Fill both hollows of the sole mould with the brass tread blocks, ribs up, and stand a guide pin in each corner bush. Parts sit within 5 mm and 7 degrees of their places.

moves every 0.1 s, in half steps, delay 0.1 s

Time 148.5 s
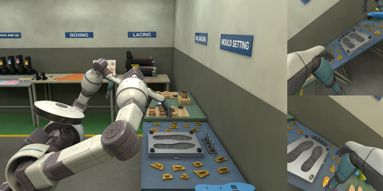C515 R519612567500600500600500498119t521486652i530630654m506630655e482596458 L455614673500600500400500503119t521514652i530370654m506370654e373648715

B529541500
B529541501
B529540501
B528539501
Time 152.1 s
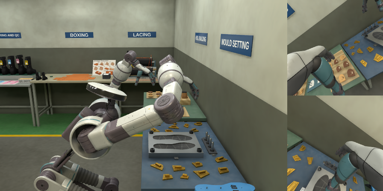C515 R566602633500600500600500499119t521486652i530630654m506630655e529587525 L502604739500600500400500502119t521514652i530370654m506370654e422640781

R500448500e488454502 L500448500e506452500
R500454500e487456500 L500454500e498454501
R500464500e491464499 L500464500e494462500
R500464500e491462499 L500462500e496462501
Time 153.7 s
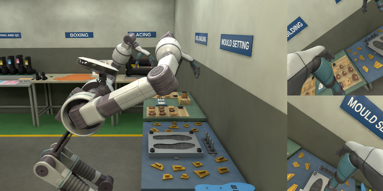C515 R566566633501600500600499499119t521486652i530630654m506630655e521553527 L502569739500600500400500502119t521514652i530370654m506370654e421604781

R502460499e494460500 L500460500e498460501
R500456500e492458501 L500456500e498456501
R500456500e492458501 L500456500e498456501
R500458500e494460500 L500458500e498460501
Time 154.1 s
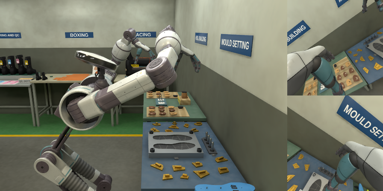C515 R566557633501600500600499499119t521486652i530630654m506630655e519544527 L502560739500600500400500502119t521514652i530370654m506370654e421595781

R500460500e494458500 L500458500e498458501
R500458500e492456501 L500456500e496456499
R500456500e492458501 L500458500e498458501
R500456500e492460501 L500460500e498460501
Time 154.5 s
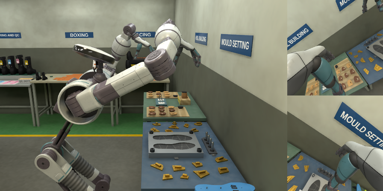C515 R566548633501600500600499499119t521486652i530630654m506630655e518535527 L502551739500600500400500502119t521514652i530370654m506370654e421586781

R500460500e494460500 L500458500501500497500e498460501
R500458500e492458501 L500458500e496458499
R500458500e492458501 L498458501e496458499
R498460501e491460499 L500464500e496460499
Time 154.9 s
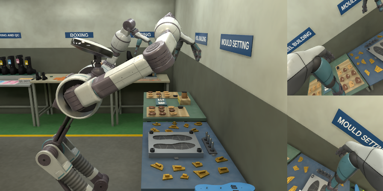C515 R566539633501600500600499499119t521486652i530630654m506630655e516526528 L502542739500600500400500502119t521514652i530370654m506370654e420577781

R498462501e491460499 L500462500e496460499
R498460501e491458499 L500460500e496458499
R500458500e489456500 L498458501e494456500
R500458500e489454500 L497456499e492456501
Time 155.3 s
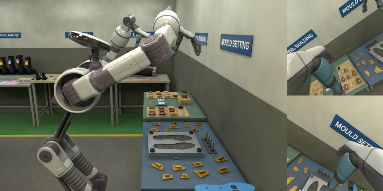C515 R566531633501600500600499499119t521486652i530630654m506630655e514517528 L502534739501600500400501502119t521514652i530370654m506370654e419568781

R499460498e489456498 L498458501e489454500
R498454501e485450499 L500454500e487450500
R498454501e483450500 L500456500e487450500
R498458501e483452500 L498458501e487452500
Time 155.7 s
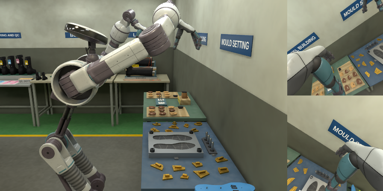C515 R566521633501600500600499499119t521486652i530630654m506630655e511507528 L501524739501600500400501502119t521514652i530370654m506370654e417557781

R500462500e483456500 L498462501e485454501
R502462499e481456500 L500462500e483452500
R502468499e481458500 L502466499e481454500
R502476499e481462500 L502474499e479458501
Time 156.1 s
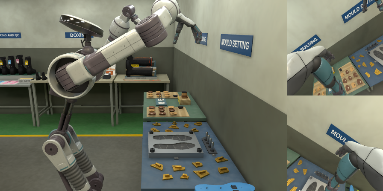C515 R566514633501600500600499499119t521486652i530630654m506630655e507497528 L501516739500600500400500502119t521514652i530370654m506370654e413547781

R503484501e483472500 L502482499e481466500
R504492501e490484501 L504488501500498500500e489476500
R506502500e498498501 L504498501e497488499
R506504500501500502500 L504502501500500500500
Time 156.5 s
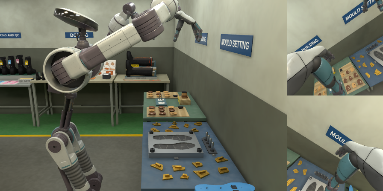C515 R567512633501600500600499499119t521486652i530630654m506630655e505494529 L502514739500600500400500501119t521514652i530370654m506370654e411542781

hold
L500496500500500500500
hold
hold
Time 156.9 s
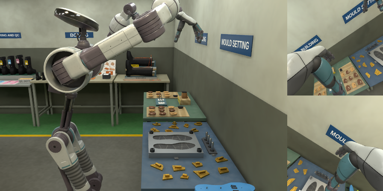C515 R567512633500600500600500499119t521486652i530630654m506630655e506494529 L503515739499600500400499501119t521514652i530370654m506370654e411542781

hold
L502500499
L508506499
L513512500500498500500
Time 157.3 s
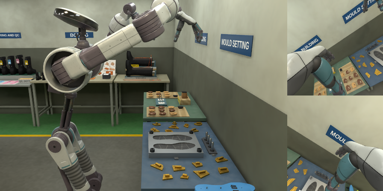C515 R567512633500600500600500499119t521486652i530630654m506630655e506494529 L503515739499600500400499501119t521514652i530370654m506370654e411542781

L517520500500496500500
L521526499500494500500
L527532497503494501500
L532540495503492501500
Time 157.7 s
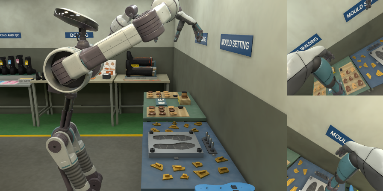C515 R567512633500600500600500499119t521486652i530630654m506630655e506494529 L508521739499600501400499498119t521514652i530370654m506370654e411542781

L537546496502492499500
L538552495502492499500
L538560495502492499500
L540566492502492499500
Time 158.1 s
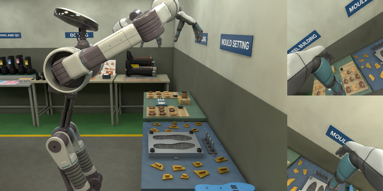C515 R567512633500600500600500499119t521486652i530630654m506630655e505494529 L516532738498600502400498492119t521513652i530370654m506370654e412544781

L539572490504494499500
L540578488504494501500e504514501
L540582486504494499500e504514499
L538586482504494499500e502512499
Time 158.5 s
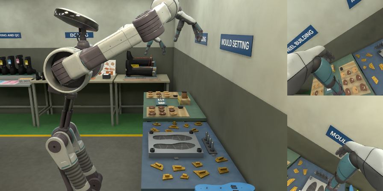C515 R567513633500600500600500499119t521486652i530630654m506630655e506495529 L524549735497600505401497487119t521514652i530370654m506370654e413546781

L534584482e497510499
L528592477501498497500e500510500
L525594474503498497500e500510500
L522596471e500508500
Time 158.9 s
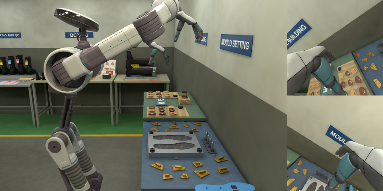C515 R567512633500600500600500499119t521486652i530630654m506630655e506494529 L531568731498600507401499484119t521514652i530370654m506370654e413547781

L518596468501502497500e502506499
L513596466499504498500e502504499
L508594463499504498500e504502499
L502590459499506498500e506500500
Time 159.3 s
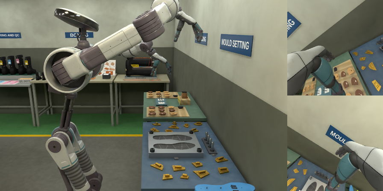C515 R567512633500600500600500499119t521486652i530630654m506630655e506494529 L534588724498600508401500486119t521514652i530370654m506370654e414548781

L497586456499506498500e506498500
L494584458497506499500e506496500
L489580457496506499500e508496499
L487572458495508498500e508492499
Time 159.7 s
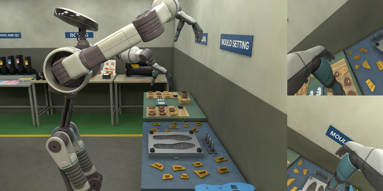C515 R567512633500600500600500499119t521486652i530630654m506630655e505494529 L533606714499600507400500490119t521514652i530370654m506370654e416546781

L485566459495508498500
L482560460496508499500
L480558461496506501500
L483548464496506499500
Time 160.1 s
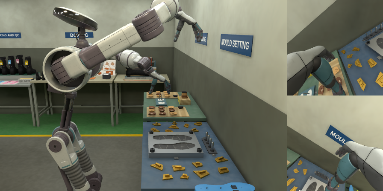C515 R567512633500600500600500499119t521486652i530630654m506630655e505493529 L529619706500600504400500496119t521514652i530370654m506370654e419544780

L485540469496506499500
L482536473496506499500
L484528478496504499500
L488520483496504501500
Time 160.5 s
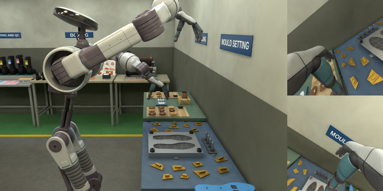C515 R567512633500600500600500499119t521486652i530630654m506630655e505493529 L525627699500600501400500500119t521514652i530370654m506370654e421544780

L491516486
L495510491e461670497
L499504496e454672497
Le453674498
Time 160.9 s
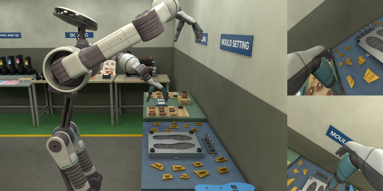C515 R567512633500600500600500499119t521486652i530630654m506630655e505493529 L524629698500600500400500501119t521514652i530370654m506370654e422543780

Le453674498
Le453674498
Le454674497
Le454674497
Le454674497
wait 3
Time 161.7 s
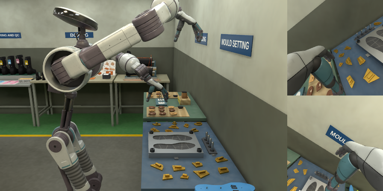C515 R567512633500600500600500499119t521486652i530630654m506630655e505493529 L524629697500600500400500501119t521514652i530370654m506370654e422543780

R500502500
R499504503503500501500
R498510505505498502500
R497516510508494506500
R496522512511492507500e505514490
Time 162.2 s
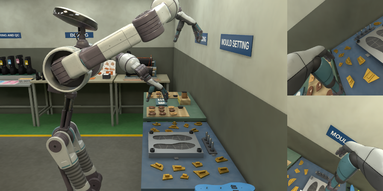C515 R566513634499600502600501500119t521486652i530630654m506630655e506495528 L524629698500600500400500501119t521514652i530370654m506370654e422543780

R495526517514492510500e503516484
R490530520517492511500e505520485
R487534524520490514500e509530482
R484536527525488517500e510534480
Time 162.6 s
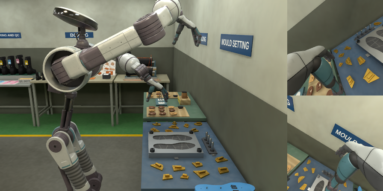C515 R564519638491599512599508507119t521486652i530630654m506630655e507500525 L524629697500600500400500501119t521514652i530370654m506370654e422543780

R481536530528488518500e511542477
R479536531531488521500e510546473
R475534532536488523500e508550469
R472528533540488524500e507554466
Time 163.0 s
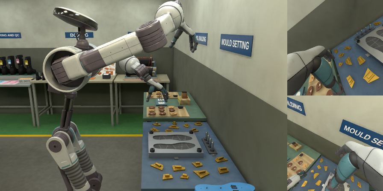C515 R560527646476592530596519518119t521486652i530630654m506630655e509509519 L524629697500600500400500501119t521514652i530370654m506370654e422543780

R469526532544490527500e506560464
R466518531546492528500e506564464
R467508527549496531500e503568461
R472502523551498535500e501572460
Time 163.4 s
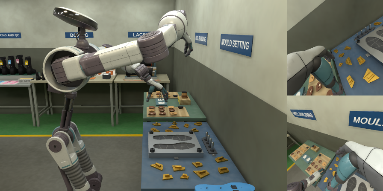C515 R552530654457573554590529533119t521486652i530630654m506630655e510522512 L524629697500600500400500501119t521514652i530370654m506370654e422544780

R477492514553500536500e496572459
R486486507556504539500e491576457
R494480496557508541500e488580455
R505476485558512543500e484582455
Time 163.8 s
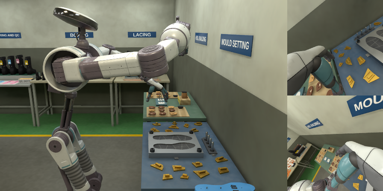C515 R547528658444540573582537543119t521486652i530630654m506630655e509532506 L524629698500600500400500501119t521514652i530370654m506370654e422543780

R518478474559516547500e481586454
R535476460560522549500e474584452
R549486447557526552500e471584453
R561494432555530553500e466582453
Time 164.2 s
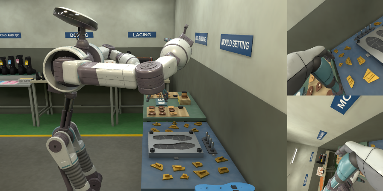C515 R552520652451482585574544551119t521486652i530630654m506630655e504553494 L524629698500600500400500501119t521514652i530370654m506370654e422543780

R573512419554532555500e461582455
R583532405550536559500e456582454
R590550394547542560500e452576453
R589580386544544563500e448576455
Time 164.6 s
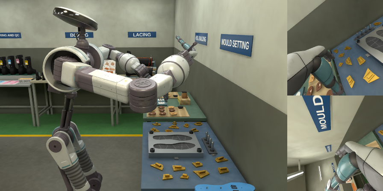C515 R570521634488439578567553552119t521486652i530630654m506630655e495568484 L524629697500600500400500501119t521514652i530370654m506370654e422543780

R584600377540546564500e444570456
R575624371534546566500e440564457
R563652367527548569500e437560459
R544672366522550569500e435554459
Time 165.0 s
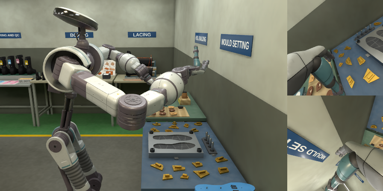C515 R590543607543429555554569547119t521486652i530630654m506630655e483582474 L524629697500600500400500501119t521514652i530370654m506370654e422543780

R520688366518550570500e433548462
R498698369515548573500e434544464
R482696371516548575500e440536468
R474680378520546576500e449530476
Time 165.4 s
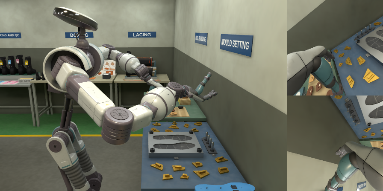C515 R595584577588458524529586542119t521486652i530630654m506630655e469591466 L524629697500600500400500501119t521514652i530370654m506370654e422543780

R475646392530546572500e466522487
R482608413536546566500e484516497
R486582431541544562500e495514504
R487564445543542557500e501514508
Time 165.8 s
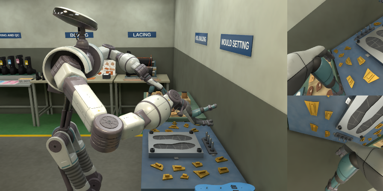C515 R591614554599505490502583556119t521486652i530630654m506630654e463595465 L524629697500600500400500501119t521514652i530370654m506370654e422543780

R482552455545542554500e503514508
R473548467542540553500e503514509
R466540476539536550500e503514508
R464528483536532549500e500510506
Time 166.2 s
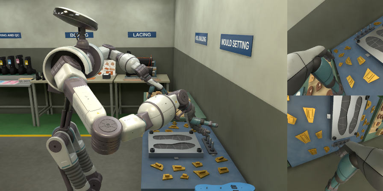C515 R585628545583548472493560580119t521486652i530630654m506630654e463597466 L524629697500600500400500501119t521514652i530370654m506370654e422543780

R460526489536530547500e500512506
R459512493532528544500e500510506
R459512498530526542500e500512506
R460502501529522541500e500510506
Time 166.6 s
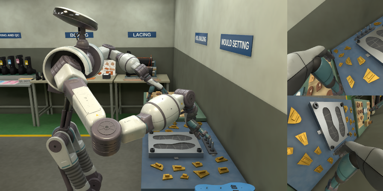C515 R575634543556578473495536593119t521486652i530630654m506630654e463600467 L524629697500600500400500501119t521514652i530370654m506370654e422543780

R461498503526520537500e500508506
R463492504523518536500e500508506
R466490506520514533500e502508506
R470488504519512529500e501508504
